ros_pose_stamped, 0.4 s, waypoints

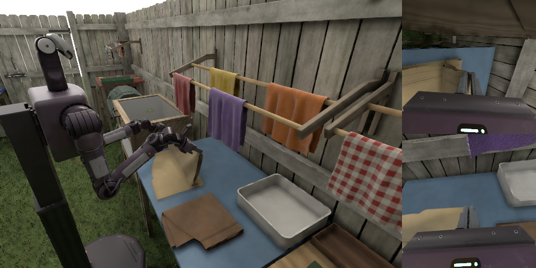R 570 -288 228, 76 -17 -62, -21 -98 0, 2. L 648 159 115, 73 -15 -66, 65 -14 75, 7. Base. Camera -55 -1045 811, 58 69 -44, 76 -65 -1
right_pose: {position: {x: 0.5702, y: -0.2883, z: 0.2281}, orientation: {x: 0.896, y: -0.097, z: 0.431, w: 0.046}}
right_gripper: {position: 0.0022}
left_pose: {position: {x: 0.6481, y: 0.1592, z: 0.1154}, orientation: {x: 0.709, y: 0.573, z: 0.260, w: 0.319}}
left_gripper: {position: 0.0074}
base: {forward: 0.0000, left: 0.0000, turn_left: 0.000}

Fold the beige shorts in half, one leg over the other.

right_pose: {position: {x: 0.6178, y: -0.2984, z: 0.2394}, orientation: {x: 0.895, y: -0.098, z: 0.433, w: 0.047}}
right_gripper: {position: 0.0000}
left_pose: {position: {x: 0.6666, y: 0.1552, z: 0.1257}, orientation: {x: 0.709, y: 0.573, z: 0.260, w: 0.319}}
left_gripper: {position: 0.0062}
base: {forward: 0.0004, left: -0.0001, turn_left: 0.000}
